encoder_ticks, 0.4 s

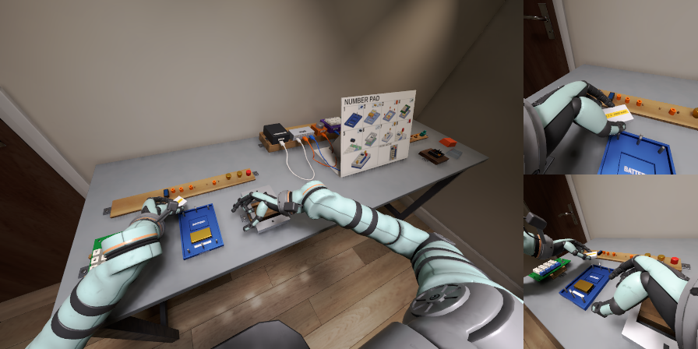R joints 19 58 -19 132 79 -48 71, 412 -115 72, -14 81 -57, 99 17 -1, 35, tips 13 7 104, 13 72 106, 5 37 63. L joints 38 22 -36 122 27 -102 137, 527 42 57, 44 -58 -68, -80 -60 -1, 18, tips 13 -19 104, 13 -60 105, 5 -38 53. Torso joints 188. Base. Camera 175 -37 489, 62 -33 -71, -40 -91 8
2262,2706,1831,3553,2950,1497,2860,35,13,7,104,13,72,106,5,37,63,2476,2298,1639,3434,2351,883,3607,18,13,-19,104,13,-60,105,5,-38,53,188,0,0,2048

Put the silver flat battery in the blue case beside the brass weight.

2262,2706,1831,3553,2950,1497,2860,35,13,7,104,13,72,106,5,36,62,2513,2439,1600,3454,2521,1163,3372,3,13,-29,102,14,-50,103,6,-38,53,188,0,0,2048
